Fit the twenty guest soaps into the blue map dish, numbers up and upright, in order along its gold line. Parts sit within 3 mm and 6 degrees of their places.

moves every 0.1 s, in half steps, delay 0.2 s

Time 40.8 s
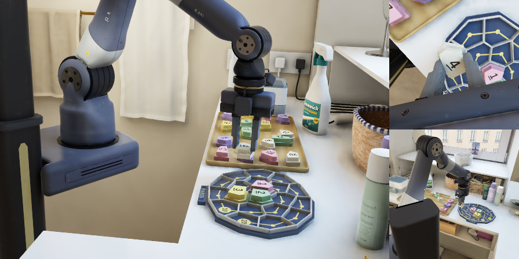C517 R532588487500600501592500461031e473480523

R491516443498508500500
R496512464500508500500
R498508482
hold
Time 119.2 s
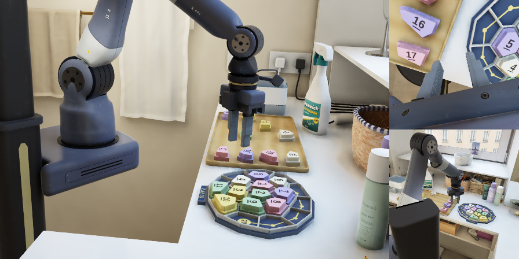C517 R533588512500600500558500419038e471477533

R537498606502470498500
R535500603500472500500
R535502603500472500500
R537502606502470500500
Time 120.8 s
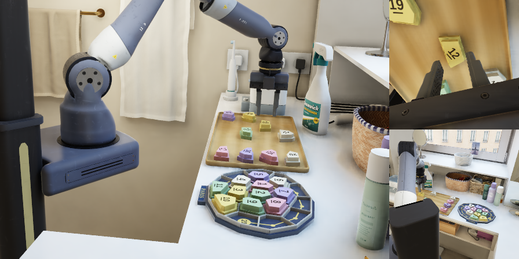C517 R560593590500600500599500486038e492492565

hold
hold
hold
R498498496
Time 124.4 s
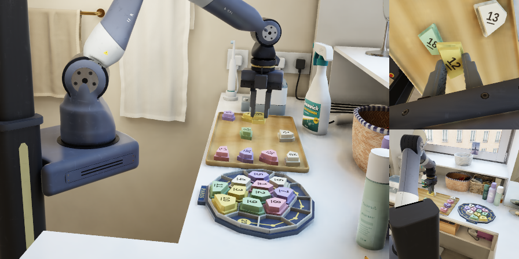C517 R548586556500600500597500476026e479480549

R463498396500508500500
R463498396498508500500
R463500398498508500500
R463502396498508502500
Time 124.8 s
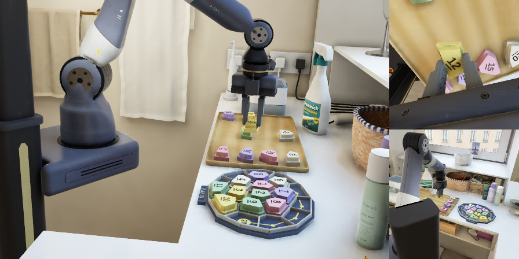C517 R540586534500600501595500470026e473477541

R463504396498508502500
R463506398498508500500
R463506398500508500500
R463508398500508500500
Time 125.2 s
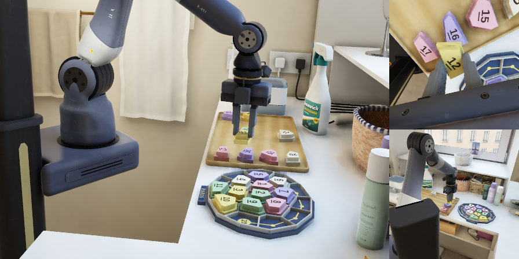C517 R532587511500600500593500464026e470477532

R463510398498510500500
R466512405498508500500
R469514415498508500500
R478514434498506500500
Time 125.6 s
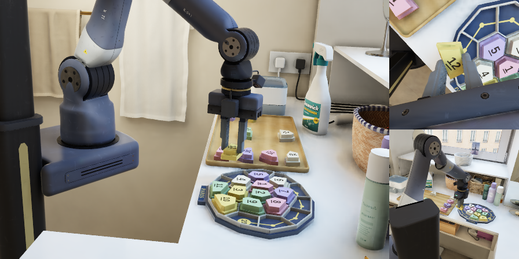C517 R524590487500600501591500458026e469478523

R485512460498504500500
R494506483
R497500494500502500500
hold
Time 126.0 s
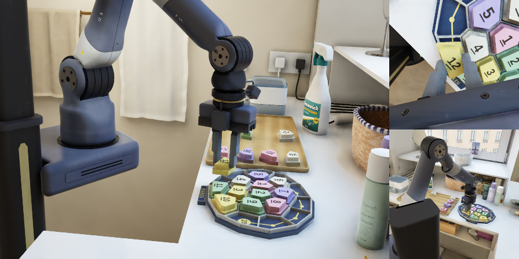C517 R521592479500600500589500455026e470480518

hold
hold
hold
R500500504
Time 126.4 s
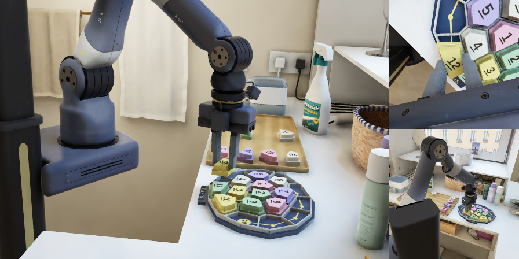C517 R521592479500600500589500455026e470480518

R501500506
hold
hold
hold
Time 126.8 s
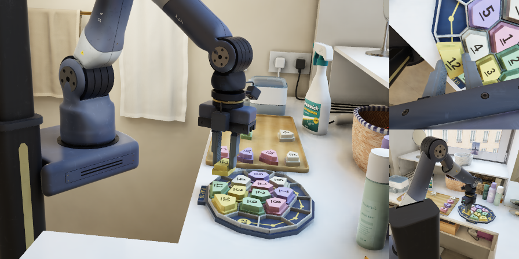C517 R521592480500600500589500455026e470480518

R498514502
R498528502
R498530502
R498522502
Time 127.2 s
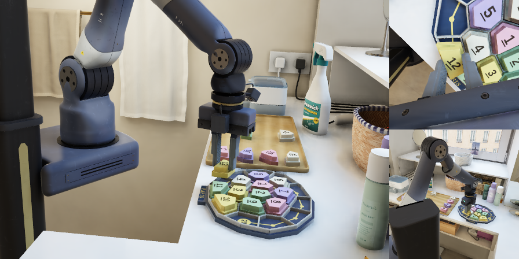C517 R521596480500600500589500455026e471481517

R498516502
R500512502
R500508502
R500504502500500500510
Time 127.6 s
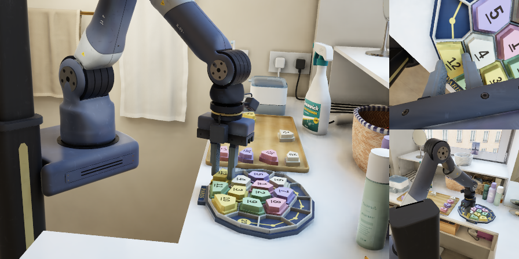C517 R521599480500600500589500455026e473482516

R500502502500500500503
hold
hold
hold
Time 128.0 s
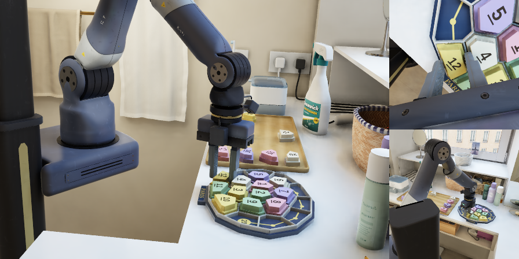C517 R521600480500600500589500455029e473482516

hold
hold
hold
R500478500
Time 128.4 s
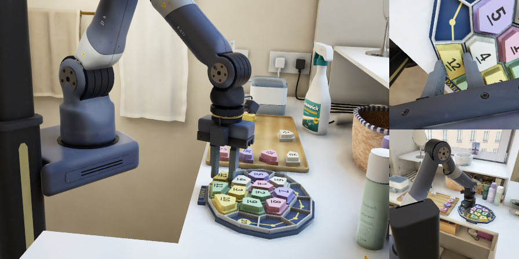C517 R521600480500600500589500455029e473482516

R502458504500500500530
R513456525500508498500
R526466551500516500500
R539474574500520500500
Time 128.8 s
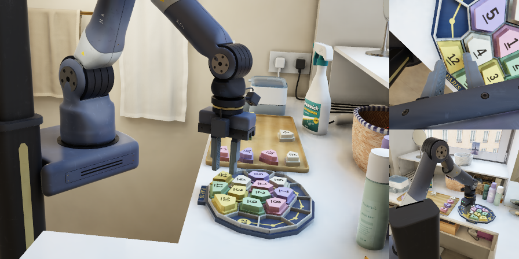C517 R522593482500600500588500453038e471480519

R546480583500522500500
R549486591502526500500
R552490592502526500500
R551494590500526500500
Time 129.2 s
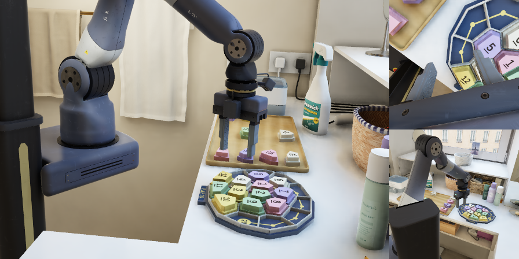C517 R532589499500600500579500439059e472478527

R549494591500526500500
R549496591502524498500
R551498590502524498500
R549502591502526500500
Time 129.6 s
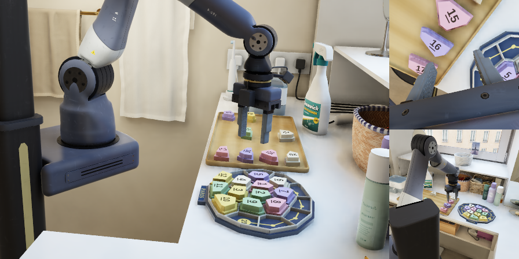C517 R543587519500600500566500425059e477480535

R549502591502526500500
R549502589502526500500
R549504589500524500500
R550508593500524500500
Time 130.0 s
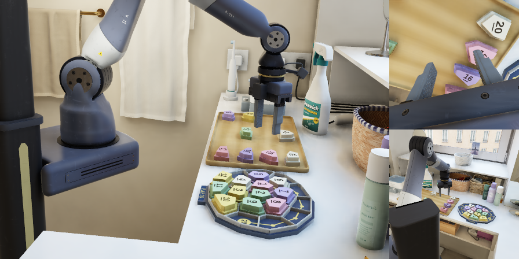C517 R555588541499600500548500412059e484483542

R549510589502526498500
R546512583502526498500
R541514574502524500500
R531514557502520500500
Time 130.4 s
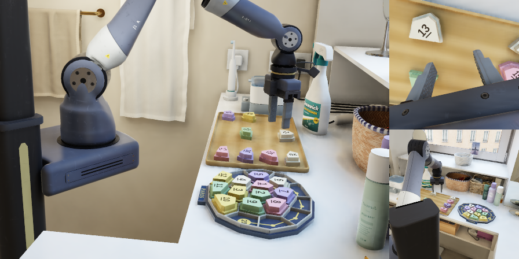C517 R566590560500600500530500405059e492489550

R519512536500516498500
R508504517
hold
R498498498502500500500
